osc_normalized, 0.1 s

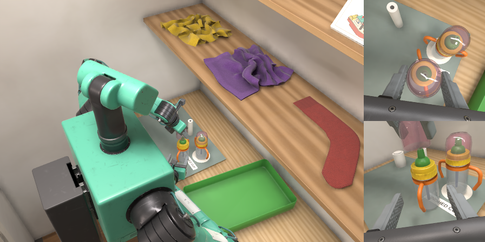R 387 281 116, 66 72 -22, 74 -67 3, 70. L 446 349 196, 42 10 -90, 23 -97 -1, 52. Base. Camera -87 -629 1339, 35 63 -69, 87 -49 -1

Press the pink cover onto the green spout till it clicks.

[0.000, 0.000, 0.000, 0.000, 0.000, 0.000, -0.28, -0.001, -0.003, -0.033, 0.000, 0.000, 0.000, 0.20, 0.000, 0.000, 0.000]
